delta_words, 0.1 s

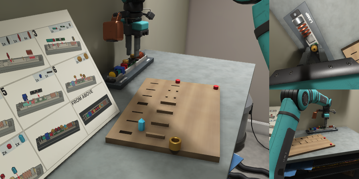R -5 288 1008, 0 100 0, 78 0 -63, 26. Camera 358, 0 40 92, 100 -1 0

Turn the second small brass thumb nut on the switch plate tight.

R right 0 ccw 34
